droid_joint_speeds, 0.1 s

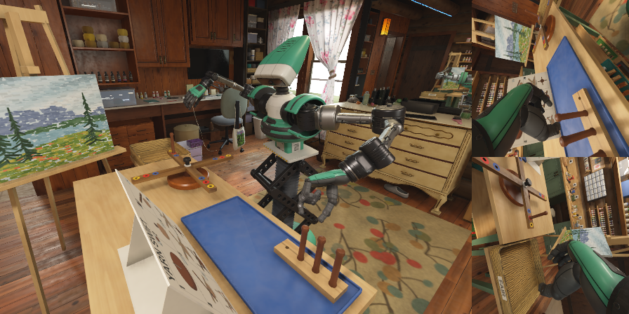R joints 87 103 -54 124 97 -64 -31, 438 -391 279, 37 -34 -86, 69 72 1, 53, tips 15 13 124, 21 80 126, 4 81 125, -12 81 122, -27 83 109. L joints 83 123 -81 95 140 -59 -112, 330 622 161, 47 29 -84, -51 86 1, 23, tips 15 -20 124, 15 -73 125, 7 -43 74, -10 -40 66, -21 -39 60. Torso joints 231. Base. Camera 707 1015 536, -34 -86 -39, -93 37 1

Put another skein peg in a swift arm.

[0.00, -0.02, 0.00, -0.01, -0.01, -0.01, 0.01, 0.45, 0.000, 0.000, 0.000, 0.000, 0.000, 0.000, 0.000, 0.000, 0.000, 0.000, 0.000, 0.000, 0.000, 0.000, 0.000, 0.03, -0.19, -0.20, -0.14, 0.00, 0.14, -0.12, 0.79, -0.001, -0.025, 0.000, 0.006, 0.033, 0.000, 0.000, 0.000, 0.000, 0.000, 0.000, 0.000, 0.000, 0.000, 0.000, 0.000, 0.000, 0.000, 0.00]
